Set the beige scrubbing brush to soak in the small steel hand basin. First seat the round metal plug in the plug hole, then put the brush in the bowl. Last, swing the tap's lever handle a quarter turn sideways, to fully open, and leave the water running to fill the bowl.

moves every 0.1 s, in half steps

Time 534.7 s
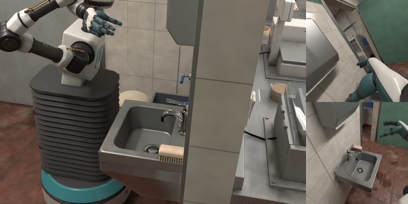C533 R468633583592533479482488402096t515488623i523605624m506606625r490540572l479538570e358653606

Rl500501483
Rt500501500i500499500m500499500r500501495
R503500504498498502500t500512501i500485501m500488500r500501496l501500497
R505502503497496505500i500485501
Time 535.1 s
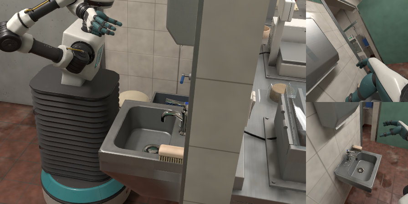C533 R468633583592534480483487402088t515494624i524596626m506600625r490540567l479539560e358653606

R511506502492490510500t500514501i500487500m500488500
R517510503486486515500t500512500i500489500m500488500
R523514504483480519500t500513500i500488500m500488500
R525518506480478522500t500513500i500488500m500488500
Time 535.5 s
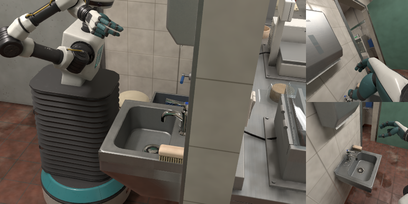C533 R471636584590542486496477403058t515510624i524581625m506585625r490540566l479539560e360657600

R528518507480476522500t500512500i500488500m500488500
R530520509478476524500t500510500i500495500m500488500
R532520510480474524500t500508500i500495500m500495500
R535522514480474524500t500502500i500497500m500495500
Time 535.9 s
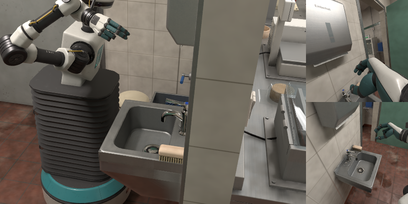C533 R477641585584555494517464408036t515522624i524572625m506573625r490540566l479539560e365661591

R539524513480474522500t500503500
R543526515480474522500t500506499i500496499m500495499r500500499l500500499
R546532516480472522500t500501500i500499500m500499500
R550536517479472520500
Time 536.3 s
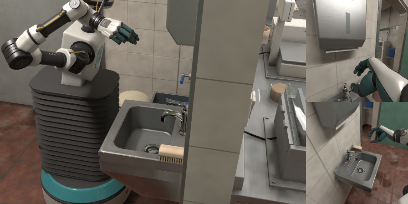C533 R485648588575567500540456419029t515525624i524569625m506569625r490540566l479539559e372662585

R554542517479472520500t500498500
R557548514480474522500
R561556513480474522500l500500501
R563562511480474522500
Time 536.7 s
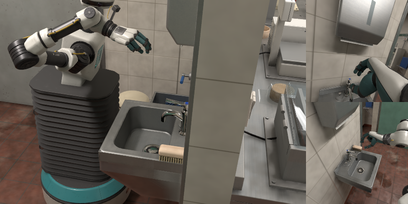C533 R497660590563577503560453435031t515524624i524569625m506570625r490540566l479539559e379661581

R564570507480474522500
R563576503478474522500
R563582501478476522500
R563584499478476522500
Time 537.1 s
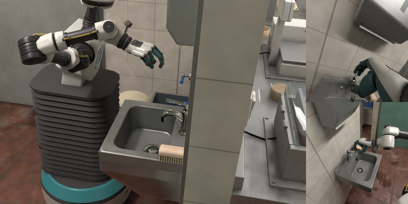C533 R509677590549587501577456454031t515524624i524569625m506570625r490540566l479539560e389656579

R562588497478478524500
R560592493478478524500
R559594491476478525500
R557594490476478523500
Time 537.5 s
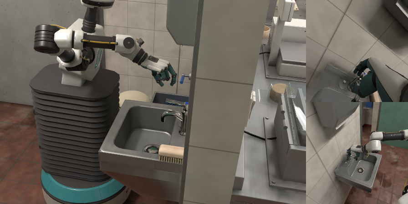C533 R521696587534594493590465474031t515524624i524569625m506570625r490540566l479539560e403645582

R557596488476480523500
R557596488478480522500
R552592487478480522500
R549584487479482520500
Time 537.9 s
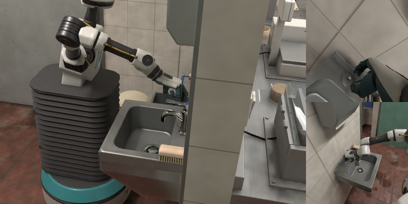C533 R532716584520596482597478492031t515524624i524569625m506570625r490540566l479539560e425639587

R535564490482486515500
R524542496488490510500
R510520498
R502504502498498502500
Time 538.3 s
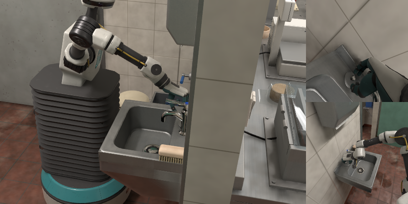C533 R536725583515596476599484499031t515524624i524569625m506570625r490540566l479539560e437640590

hold
R498496502
hold
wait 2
R497494505
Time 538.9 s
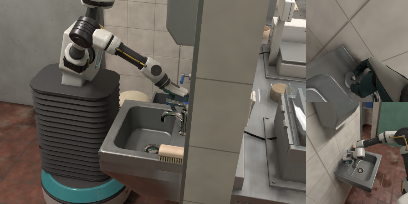C533 R536725582514596476599485499031t515524624i524569625m506570625r490540566l479539560e438640589

R497492505
hold
hold
hold
R504500497496498499500t500501500i500499500m500499500
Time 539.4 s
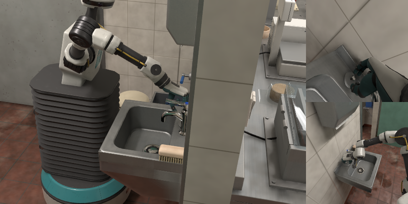C533 R536724583514596476599485499031t515524624i524569625m506570625r490540566l479539560e437640589

R509506492494494499500t500506499i500496499m500497499r500500499l500500499
R518518485489492498500t500502500i500498500m500498500r500500501
R523530480487490498500t500507499i500496499m500496499r500500499l500500498
R520532484489490498500t500498501i500502501m500501501r500500501l501500500
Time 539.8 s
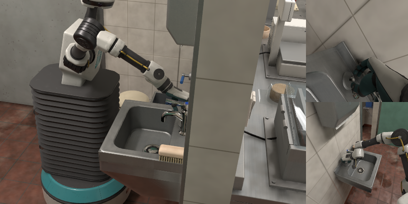C533 R540729579517594470599484506023t515529624i524566625m506567625r490540565l478539559e442641589

R511530492494494499500i500502500m500501500
R502520498
R500514502
R500510502m501505501
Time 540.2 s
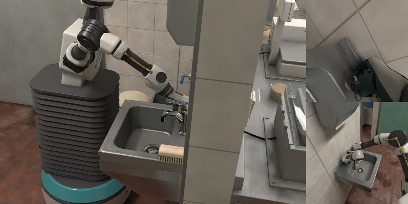C533 R541732578518593469598483509026t515525625i524568625m506564624r490540566l479539559e446643590

hold
Rt500506500i500496501m500504502
Rm500503502
Rt500506500i500495500
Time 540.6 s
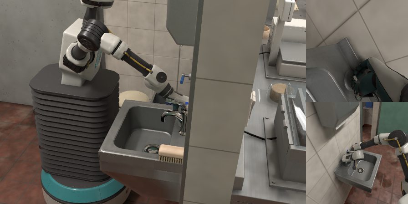C533 R541733578519593469598483509019t515530625i524565626m506563624r490540566l479539559e446643590

R499502504498500502500t500505500i500493500m500504501
Rt500503500i500493500
R499502504t500500499i500496500
Rt500506498i499497498m500499500r500500499
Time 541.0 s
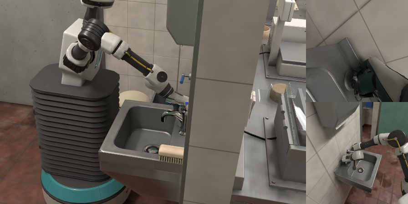C533 R541733578519593468598483509016t515531625i524561626m506562624r490540566l479539559e446643590

Rt501512496i499495497m500497499r500500497l500500498
Rt502517495i499494497m500495499
Rm500497499r500500497l501500497
Rm500497499r500500497
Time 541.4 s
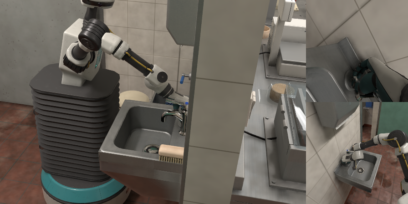C533 R541733578518593468598484509013t515533624i524561625m506561624r490540563l479539557e447643590

Rt502514496r500500497l501500498
Rr500500497l500500498
hold
Rr500500497l500500498
R499498504
R493492505i498493498r500501498l500501498
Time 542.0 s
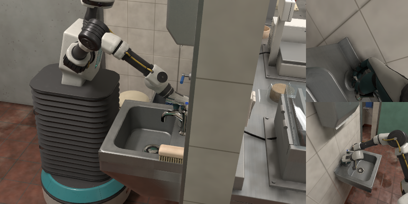C533 R541733578518593468598484509013t515533624i524561625m506561624r491540559l479539553e447643590

R485484509
R472478513500498500500
R459474520m500495498r499501499l500501499
R445476524
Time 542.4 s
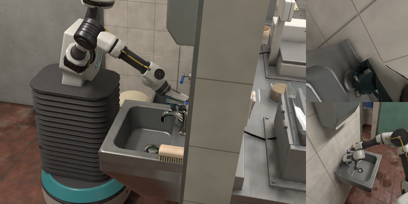C533 R537730579518593469598484510013t515534624i524562625m506562624r490541557l479540552e440641589

R434480528500502500500
R422490530500504502500r500501499l500501499
R414502532500508502500
R409524526501512504500
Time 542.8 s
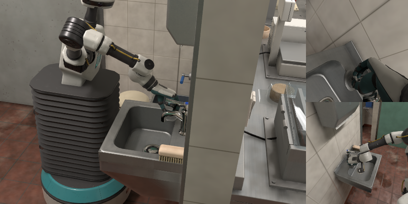C533 R522728584518593468598484507013t515534624i524562625m506562624r490542556l478542551e426640586

R414542519501516504500
R427566503501520506500
R445584487501522506500
R466596468499522504500
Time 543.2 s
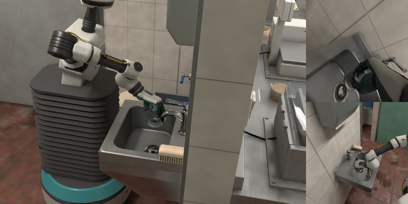C533 R507740585512594468599486495013t515534624i524562625m506562624r490542556l478542551e418651577

R481598453498520502500
R496588444498514498500
R503574447497508496500
R505554459
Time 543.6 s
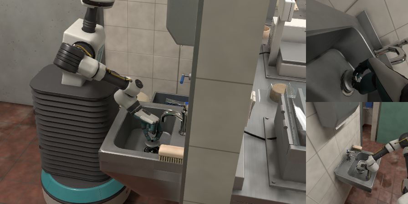C533 R506758574509594466598485485013t515534624i524562625m506562624r490542556l478542551e425660572

R504534475498502498500
R502518487
R501510494
hold
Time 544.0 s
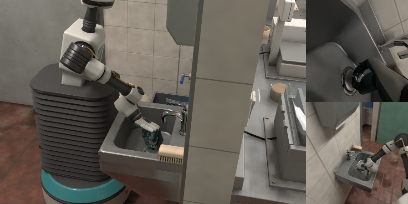C533 R506764571510593465598484485013t515534624i524562625m506562624r490542556l478542551e431660573

hold
R498502500500500500500
hold
hold
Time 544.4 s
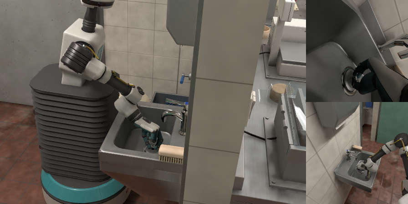C533 R506764571510593465598484485013t515534624i524562625m506562624r490542556l478542551e432660573

hold
R498500500t502510497i499494498m500496498r500501500
R498498498t501503499i500498499m500499499
Rt500499500i500501500m500501500r500499500
R500496500t500497500i500503500m500503500r500499500
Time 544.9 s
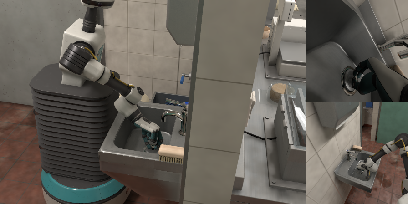C533 R506764570510593466598484485015t515533624i524563625m506562624r490542556l478542551e430661572

R500494500t499495500i499505500m500505500
R500492502t499490500i499507500m500508501r500500503l500498504
R498492502t500491500m500505501r500499504l500499503
Rt500495500i500503500r500499507l501498506
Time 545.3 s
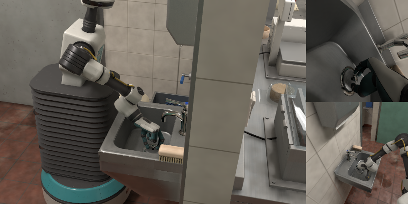C533 R507763570509593465598484485030t515524624i523570626m506570625r490541559l478540553e429661572

Rt500499500i501500500
Rt500501500r500500504l500500503
Rl500500502
Rr500500502l500500502
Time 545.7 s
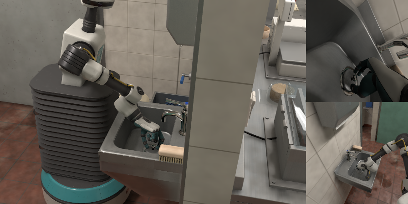C533 R506763570510593465598484485031t515524624i524570625m506570625r490540564l478540558e429661572

R499492504r500500502
R499488504500502498500
R496474503501508496500
R492458503501516494500
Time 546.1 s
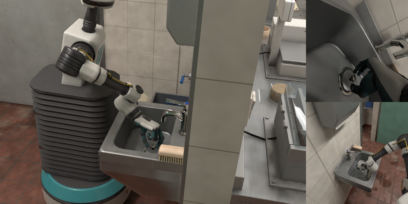C533 R506760570510593465597483481031t515524624i524570625m506570625r490540566l478540559e426662571

R487448506504526491500t500488500i500512500m500513500
R483450509504532489500t500484500i500517500m500517500
R481458509506536489500m500514500
R483464507506536487500
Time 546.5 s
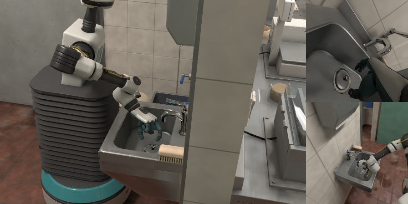C533 R503751571509594467589477460062t515509624i524586626m506585625r490540566l478540559e421660571

R484468503508536486500
R486470500509536484500
R486472499509536484500
R487474496509536482500
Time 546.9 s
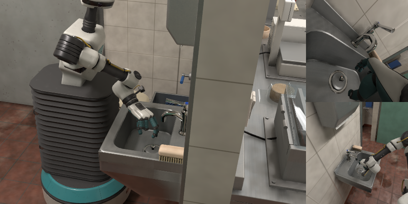C533 R500746571512595470573471438064t515508624i524587626m506586625r490540566l478540559e424652576

R488474492509534482500
R492472489511534482500
R493470485511534480500
R495470483511532480500
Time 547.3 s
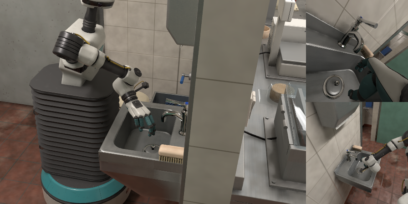C533 R499741568518595474552468421064t515508624i524587626m506586625r490540566l478540559e423650577

R498468480510532478500
R502468475512530477500
R505464471512530476500
R506464464512528476500
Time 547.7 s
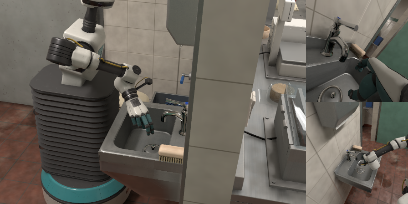C533 R500735563528593477529469409064t515508624i524587626m506586625r490540566l478540559e417654574

R511460459512526474500
R516458454513524471500
R519456448513524469500
R524454441515522469500
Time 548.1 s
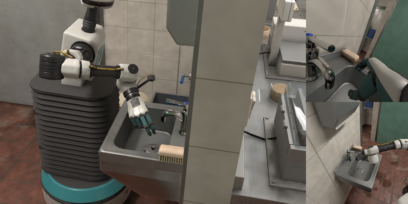C533 R504727553543588479507474404064t515508624i524587626m506586625r490540566l478540559e408667569

R529452436515520469500
R534450429514518467500
R537450422514516467500
R538454418516516467500
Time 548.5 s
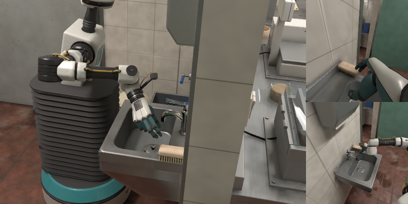C533 R511718538559579483491486401064t515508624i524587626m506586625r490540566l478540559e407669568

R538462416517516469500
R531472423517514473500
R524484439517512479500
R513490459512508486500
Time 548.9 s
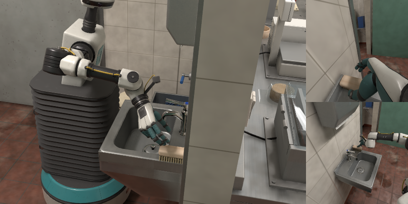C533 R518713523570570486480500402064t515508624i524587626m506586625r490540566l478540559e413662570

R506492479507504493500
hold
hold
hold
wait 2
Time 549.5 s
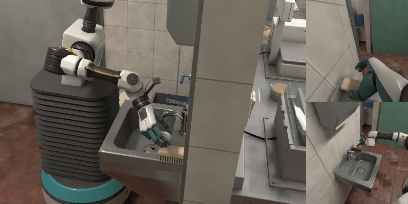C533 R518713521571569486479502402064t515508624i524587626m506586625r490540566l478540559e414662570

hold
Rt500499500
Rt500495501i499506501m500503501r500500503l501499501
Rt500488501i498512501m499510501r499501525l502496513
Rt500484499i497516499m498516500r497526550l499509538
Rt500486498m498516499r496555551l493540547
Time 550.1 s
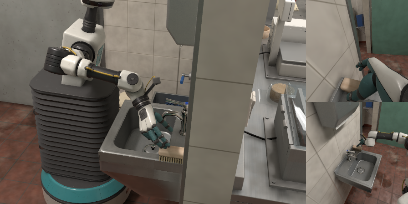C533 R518713521571569486479502402086t515496625i522599626m505596626r489542593l480536576e414662570

Ri499507498m499511499r498559529l492567527
Rr500542506l493555506
Rr501517498l499525496
Rr500509499l501506497
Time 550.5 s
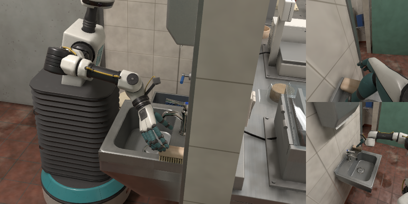C533 R518713521571569486479502402096t515488623i521606624m504606625r487603622l471601604e414662570

R500500502t500516501i500488501m500488500r500490499l501494503
R505506503r500489500l500494503
R513520504502502500500t500514500i500487500m500488500r500490499l500496502
R521536502t500505500i500490500m500488500r500490500l500491503
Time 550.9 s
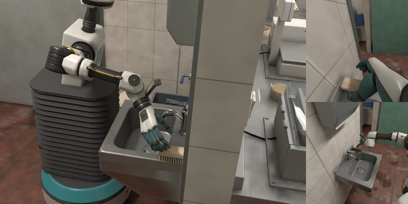C533 R520715521571569486479503402075t515503624i521593625m504595625r487594622l472595607e417660571

R525548504500502500500t500505500i500495500m500495500r500495500l500495502
R521552502500502500500i500495500m500495500r500495500l500496501
R513544502t500505500i500499500m500501500r500497500
R505532503t501510500i500495500m500498500r500498500
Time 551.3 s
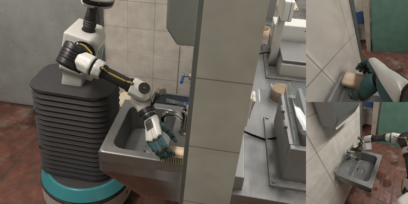C533 R524726521571569486477503403064t515508624i521586625m504588625r487587622l473588609e427658573

R498518502t500500501i500499500m500498500
Rt500498500
hold
R499496504
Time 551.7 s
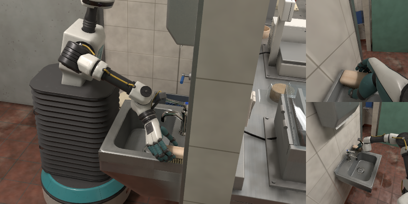C533 R524728521571569486477503403061t515509624i521585625m504586625r487586622l472588609e429658573

Rt500504500i500495500m500495500r500495500l500495500
Rt500505500
Rt500505500i500495500m500495500r500495500l500495500
Rt500504500i500495500m500495500r500495500l500495500
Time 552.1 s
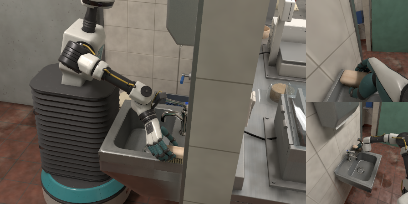C533 R524728521571569486477503403053t515513624i521580625m504581625r488581622l472583609e429658573

Rt500504500i500495500m500495500r500495500l500495500
Rt500504500i500495500m500495500r500495500l500495500
Rt500504500i500495500m500495500r500495500l500495500
Rt500501500i500499500m499500500r500494500l500495500
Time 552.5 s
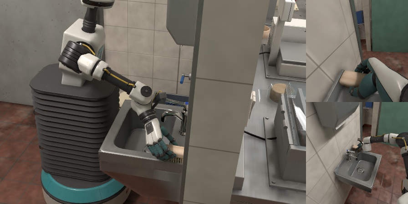C533 R524728521571569486477503403046t515515625i521575625m504576626r487576622l472577609e429658573

Rt500509499i500497499m500499499r500499500
Rt501518497i500494499m500497499r500498500
Rt501522496i500491499m500495499r500497499
Rl500499500
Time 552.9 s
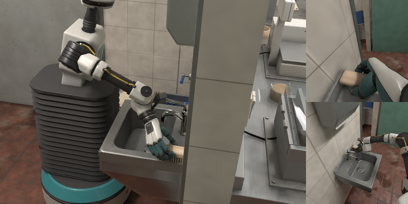C533 R524728521571569486477503403044t516517624i521575625m504576625r487575622l472574609e429658573

Rt500521496i500488498m500493499
Rl501498500
hold
hold
R496488509500504498500
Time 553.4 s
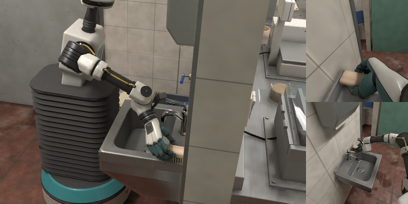C533 R524728521571569486477503403043t516517624i521574625m504575625r487575622l473573609e429658573

R491482518500508498500
R482474536502512498500
R473470554502518498500
R458470573502524498500
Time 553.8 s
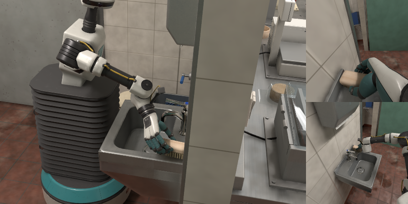C533 R521725527571568481470505405043t516517624i521574625m504575625r487575622l473573609e427655575

R446472583502530500500
R432480587502534502500
R426496584500536502500
R429526568501532504500
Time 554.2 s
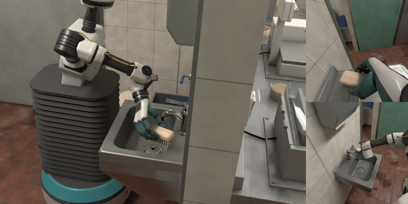C533 R509722543565568466450505414043t516517624i521574625m504575625r487575622l473573609e424647580

R438554550501526504500
R456584528501518504500
R472602515498510502500
R487610508
